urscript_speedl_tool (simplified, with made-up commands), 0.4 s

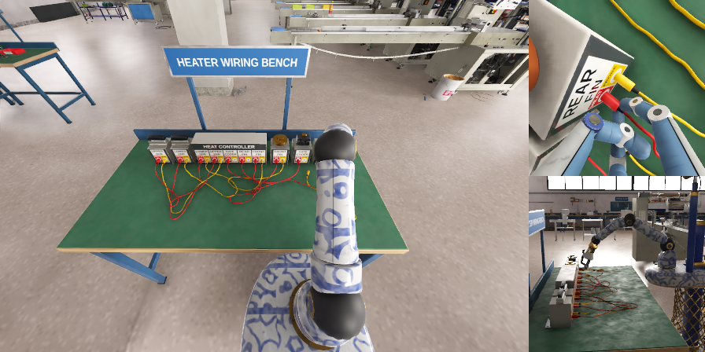R 306 664 680, 1 90 44, 1 44 -90, 18, tips 0 27 99, 9 7 147, -9 7 147. Base. Head 0 49. Camera 711, 0 75 66, 100 0 0

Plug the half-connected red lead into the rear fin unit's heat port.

speedl(in_tool([-0.001, 0.030, -0.006, 0.00, 0.00, 0.00]), a=5)
rq_move(255)
set_thumb([0.000, 0.000, 0.000])
set_index([0.001, 0.004, 0.001])
set_middle([-0.001, 0.005, 0.001])
set_base([0.001, 0.000, 0.002])
set_head([0.00, 0.00])
